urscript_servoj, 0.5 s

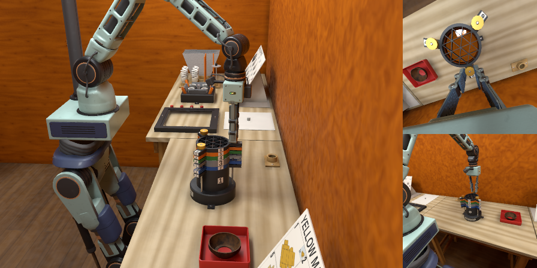R joints 9 31 -10 97 6 53 165, 518 -149 222, 0 0 -100, 12 99 0, 24. Torso joints 418. Base. Camera 505 -1315 718, -7 92 -39, 100 7 -1
servoj([0.1628, 0.5341, -0.1773, 1.6929, 0.1131, 0.9253, 2.8828])
rq_move(211)
set_torso([0.418])
set_base([0.000, 0.000, 0.0000])

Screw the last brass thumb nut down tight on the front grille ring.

servoj([0.1687, 0.5332, -0.1691, 1.6955, 0.1075, 0.9220, 2.8512])
rq_move(192)
